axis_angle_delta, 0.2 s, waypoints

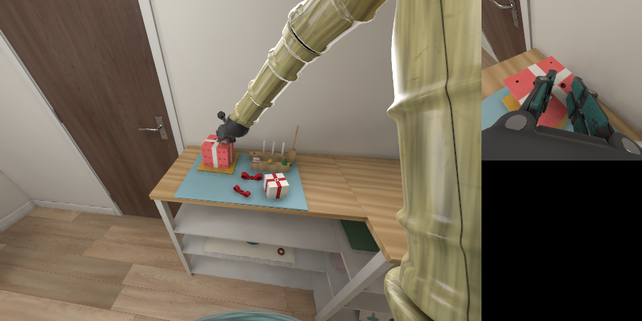R 856 -23 182, 80 21 -56, 26 -97 1, 30. Camera 137 -11 543, 81 -11 -58, -13 -99 0

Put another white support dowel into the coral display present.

position: 0.1 -4.3 0.5; rotation: 0.42 0.90 0.12 0.2
